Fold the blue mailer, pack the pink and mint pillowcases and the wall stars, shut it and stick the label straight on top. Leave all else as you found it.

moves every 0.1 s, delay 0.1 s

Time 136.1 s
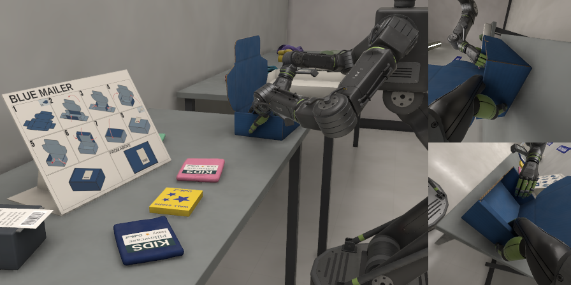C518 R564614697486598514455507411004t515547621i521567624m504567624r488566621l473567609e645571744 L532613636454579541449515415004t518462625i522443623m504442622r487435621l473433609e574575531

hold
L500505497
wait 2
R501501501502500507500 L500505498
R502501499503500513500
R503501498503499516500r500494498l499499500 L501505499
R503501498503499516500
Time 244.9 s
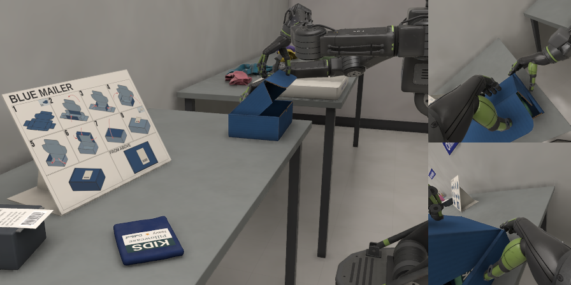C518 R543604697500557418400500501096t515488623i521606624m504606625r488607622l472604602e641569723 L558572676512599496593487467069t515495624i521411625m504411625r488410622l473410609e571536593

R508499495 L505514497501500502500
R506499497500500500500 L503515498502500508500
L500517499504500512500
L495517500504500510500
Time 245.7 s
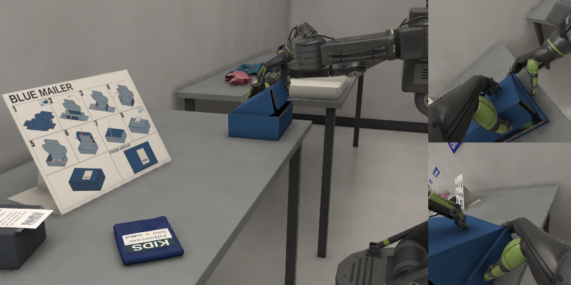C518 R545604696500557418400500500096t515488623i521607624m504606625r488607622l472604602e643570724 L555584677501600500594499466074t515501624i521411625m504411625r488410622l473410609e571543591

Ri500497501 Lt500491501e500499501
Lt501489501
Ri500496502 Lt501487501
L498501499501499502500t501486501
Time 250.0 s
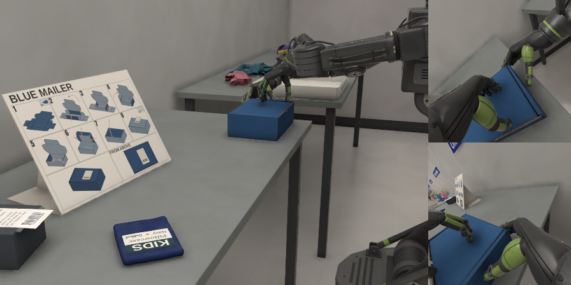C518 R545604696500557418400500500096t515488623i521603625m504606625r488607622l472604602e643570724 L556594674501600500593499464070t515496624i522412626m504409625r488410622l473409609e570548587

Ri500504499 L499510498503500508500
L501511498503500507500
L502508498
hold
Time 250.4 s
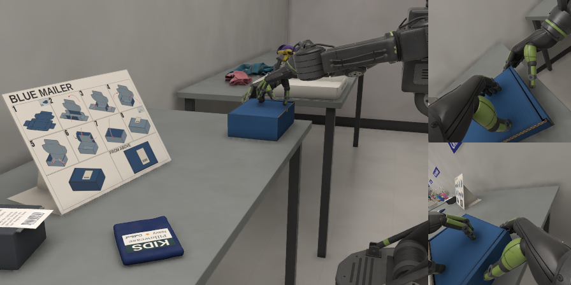C518 R546604695500557418400500500096t515488623i521606624m504606625r488607622l472604602e643570724 L555596674491600504593510464070t514496624i521411626m504410625r488410622l473409609e570550586

L501509499500500501500t501499501
Lt502499501
L501509498
hold
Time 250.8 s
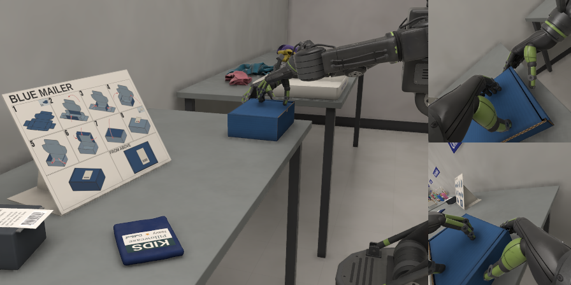C518 R546604695500557418400500500096t515488623i521606624m504606625r488607622l472604602e643570724 L555596674492600504593509463070t514496624i521411626m504410625r488410622l473409609e570550586

hold
Lt503498501
hold
Lt504498500
Lt504498500
hold
R500498501t500509502i500492502m500495500r500495500l500497502 L501507498t503493500i500505499m500506500r500506500l500505501
R498491513504505501500i500491502 L501501498t501486500i500511499m500512500r500512500l500512501
R497482525508508502500t500508501i500492501 L501492499i500512500m500512500r500512500l500512500e499493501
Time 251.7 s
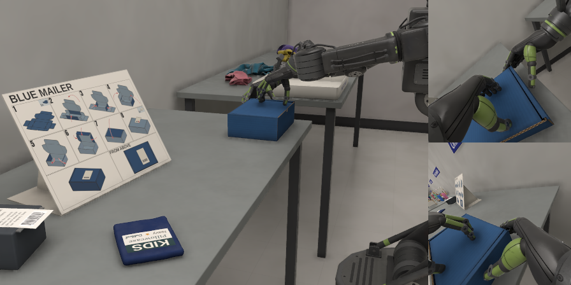C518 R545604696500558418400500500095t515492624i521602625m504604625r488604622l472603603e644569725 L556596674492600504593509463066t514495624i521414625m504414625r488414622l473412609e570550586

R501471526513504503500t500504500i500496500m500495500r500496500 L500484499t500487500i500513500m500512500r500512500l500510499
R506463521517498504500t500503500i500497500r500496500 L501479499t500490500i500505500m500505500r500505500l500503500
R508460518519496503500t500503500i500496500m500495500r500496500 L501479498t500498500i500505500m500505500r500505500l500505500
R509462515518495503500t500504500m500495500r500496500l500503498e504471515 L501478495500500502500t500498500m500504500r500503500
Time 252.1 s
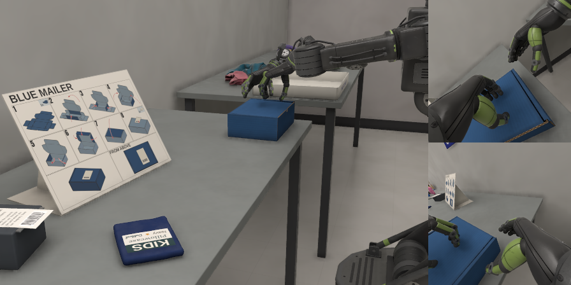C518 R546592708494573432400495503083t515499625i521595626m504598625r488599622l472601604e648559732 L555590674490599504593510464037t515479624i521427625m504426625r488426622l473423609e570546586

R513474504511496502500i500497500m500495500r500496500 L498476481502499507500t500501500i499500500m500501500r500503500
R516487493t500503500i500497500m500495500r500496500 L495474467504498512500t501492499i499503500m500501500
R517492487t500503500i500497500m500495500r500496500l500501500 L493473459505497514500t500497500i500501500m500501500e493489464
R517492487t500503500i500497500m500495500r500496500 L492474458505497515500t500493499i500504499m500503499e495489463
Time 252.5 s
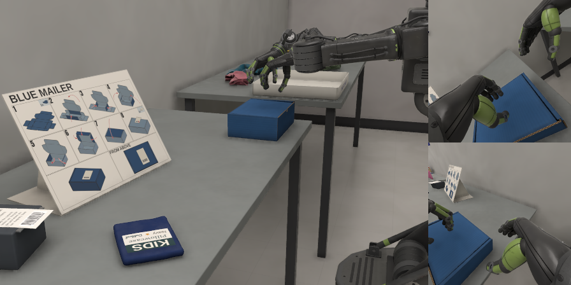C518 R551583709495582442400493498074t515503625i521591626m504592625r488594622l472604602e654554737 L553579665478597508591523466032t515476624i521430625m504429625r488429622l473427609e567542575

R517492488t500503500i500497500m500495500r500496500 L487475459505497516500t500502501i501500500m499500500e497490461
R517493488t500503500i500497500m500495500r500496500 L482480461505497516500t500501500i500499500m500500501e500494462
R517493488t500503500i500496500m500495500r500496500 L476484463505497516500m500500501e502497460
R517493488t500503500m500495500r500496500 L473489464505498516500t500501500e505501460
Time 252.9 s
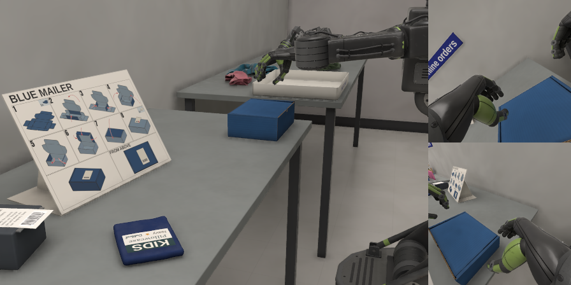C518 R558580704495581442400492499065t515506625i521587626m504586625r488589622l472604602e661552740 L545569648455588514584547473030t515476624i521430625m504430626r488429622l473427609e566539557

R517492488t500503500i500496500m500495500r500496500 L473497465505499516500e507504459
R517492487t500503500i500496500m500495500r500495500 L474507466505499516500
R517492487t500503500i500496500m500495500r500495500 L477518467505500516500
R517492488t500503500i500496500m500495500r500495500 L479527468505501516500
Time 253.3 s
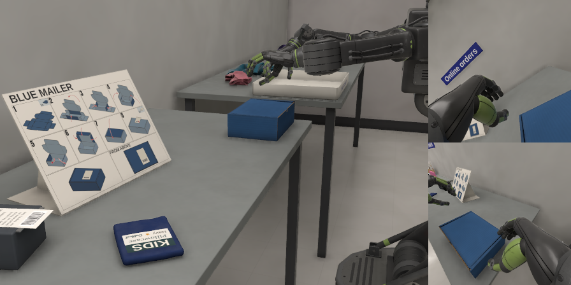C518 R566577699495581442400492499056t515510625i521582626m504580625r488584622l472604602e667551742 L532569633435573519570568479031t515476624i521430625m504430626r488429622l473427609e570543540

R517493488t500503500i500495500m500495500r500495500 L481534470505502515500e516523473
R516493489t500503500i500495500m500495500r500495500 L483534473505502514500e514519480
R510495493t500503500i500495500m500495500r500495500 L491521484503502509500
Rt500503500i500494500m500495500r500495500 L498507494
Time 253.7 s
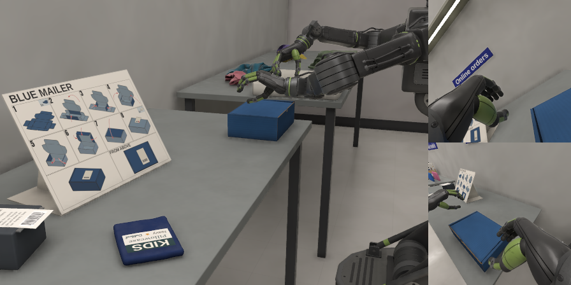C518 R572574695494581442400492499047t515513625i521577626m504573625r488578622l472604602e671549744 L524583621422557525554582482031t515476624i521430625m504430626r488429622l473427609e576551531

Rt500503500i500494500m500495500r500495500
Rt500503500i500494500m500495500r499495500
Rt500504500i500494500m500495500r499495500
Rt500504500i500494500m500495500r500494500
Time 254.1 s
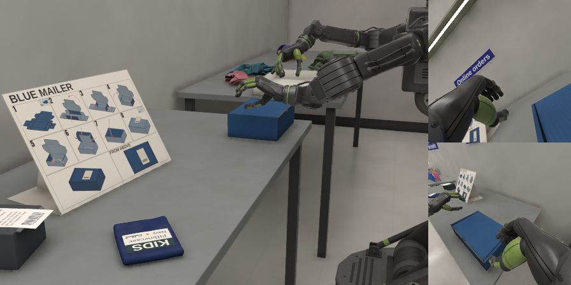C518 R572574695495581442400493498037t515516625i521569626m504567625r488571622l472604602e671549744 L524583621421556526553583482031t515476624i521430625m504430626r488429622l473427609e576551531

R501499499t500504500i500494500m500495500r500494500 L501498500
Rt500505500i500493500m500495500r500494500 L501498500
Rt500505500i500493500m500495500r500494500
Rt500505500i500493500m500494500r500494500
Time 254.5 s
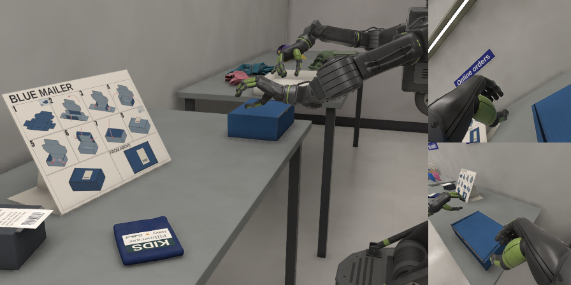C518 R572574694495581442400492498024t515522625i521561626m504561626r487564622l472604602e671549744 L524583621421556526553583482031t515476624i521430625m504430626r488429622l473427609e576551531

Rt500505500i500493500m500494500r500494500
Rt500505500i500493500m500494500r500494500
Rt500505499i500494499m500494499r500494500
Rt499505500r500494500 B501503501
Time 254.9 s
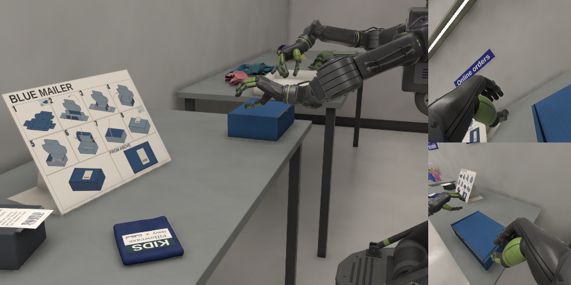C518 R572574694495581442400493498011t516527625i521554626m504554626r487557622l472604602e671549744 L524583621421556526553583482031t515476624i521430625m504430626r488429622l473427609e576551531

Rt499505500m500498500r500495499 B503508502
L500499498 B506514503
Rt500505500r500499500 B508521504
Rt500505500 B511527506
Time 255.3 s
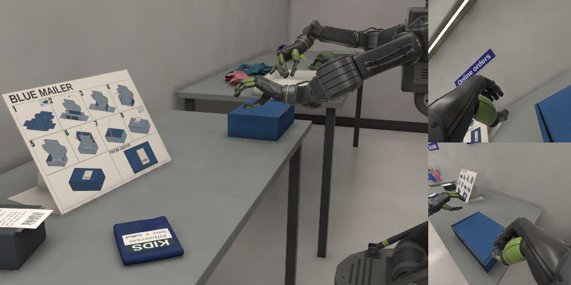C518 R569574691495581442400492498003t515533625i521550625m504551625r487551621l472604602e666549739 L521583617421556525553583483031t515476624i521430625m504430626r488429622l473427609e573551526

Rt500505500 B513532508
Rt500505500 B514538509
Rt500505500 B516543510
Rt500505500 B518547511
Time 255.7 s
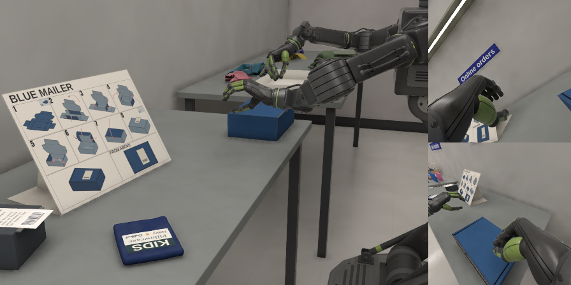C518 R556574676497581442400492495000t515538625i521551625m504551626r487551622l472604602e651549726 L510583602421556523554583484031t515476624i521430625m504430626r488429622l473427609e563551510

Rt501507497i500496499m500498499 B520552512
Rt502517493i499490497m500495498l500499500 B522556513
Rt503521490i499487495m500494497 B523559514
Rt502511496i500492497m500497499 B523562515
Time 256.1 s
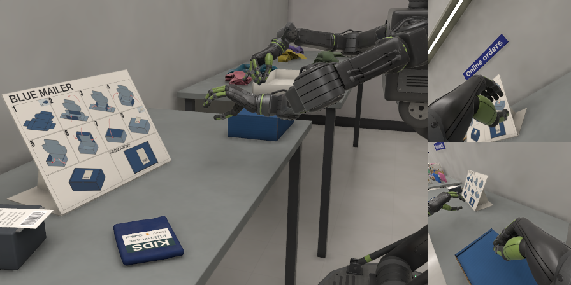C518 R537574653499581442401492492000t515543624i520551626m504549625r487551622l472603603e629549706 L494583577420556520554583486031t515476624i521430625m504430626r488429622l473427609e550551487

Rt501501499i501498499m500501500l500501500 B524564515
Ri500498499l501484507 B525566515
Rl500501500 B526567515
Rm500499500l500503499 B526568516
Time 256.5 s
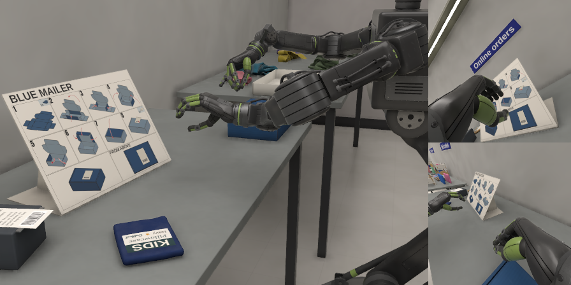C518 R516574624501581442401492487000t515541623i522551626m504550625r487551622l472596606e605549681 L476583546419556517555583489031t515476624i521430625m504430626r488429622l473427609e536551459

Rm500499500l500493502 B526569516
Rl500502499 B525567516
R501498499501500500500l500504498 B525566515
Rl501492503 B525565515
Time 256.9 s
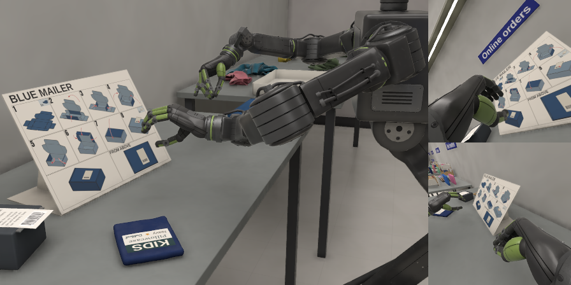C518 R494574592504581442402493482000t515541623i521551626m504549625r487551622l472598605e581549654 L458583512418556513555583491031t515476624i521430625m504430626r488429622l473427609e523551428

R501499500l500501499 B524562514
Rl500501500 B523559514
Rl500494502 B521556513
B520552512
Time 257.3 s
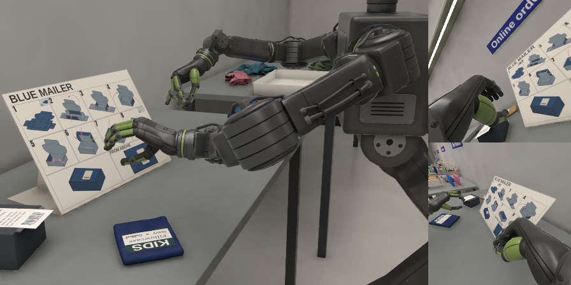C518 R476574563507582443403493478000t515541623i521551626m504549625r487551622l472600605e561549629 L443583481418556509556583494031t515476624i521430625m504430626r488429622l473427609e512551401

Rl500504498 B519549511
Rl500497501 B517544510
B515538509
B513533508
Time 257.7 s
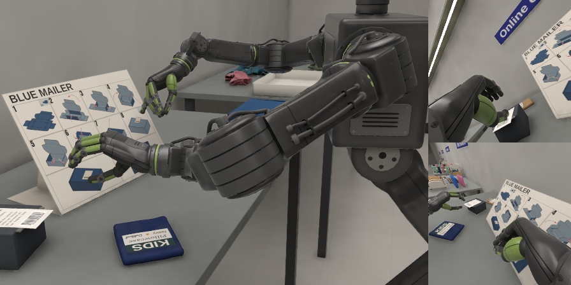C518 R463574540509582443403493475000t515541623i521551626m504549625r487551622l472593607e546549610 L433583457418556507556583496031t515476624i521430625m504430626r488429622l473427609e505551380

B510528507
B508522505
B506515503
B504509502
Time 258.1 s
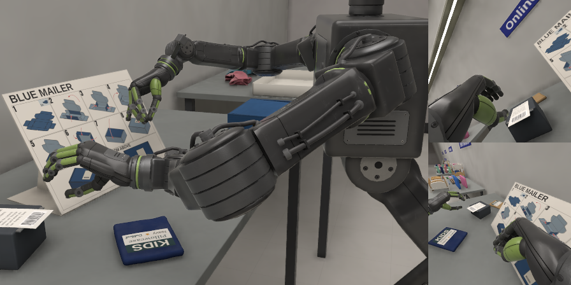C518 R456574527510582443404493473000t515541623i521551626m504549625r487551622l472589609e539549600 L428583444417556505556583497031t515476624i521430625m504430626r488429622l473427609e501551370

hold
hold
hold
hold
